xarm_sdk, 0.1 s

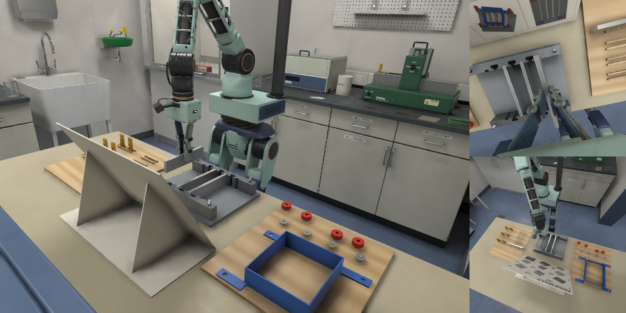R 473 152 117, 0 -1 -100, 4 -100 1, 9. Base. Camera 1093 862 521, -71 -58 -40, -64 77 3
arm.set_servo_cartesian([473.2, 152.3, 116.8, 179.6, 0.0, 2.1])
arm.set_gripper_position(58)
base.move(0.0, 0.0, 0.0)

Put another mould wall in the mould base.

arm.set_servo_cartesian([471.9, 157.8, 104.3, 180.0, -0.2, -0.2])
arm.set_gripper_position(0)
base.move(-0.2, 0.0, 0.0)
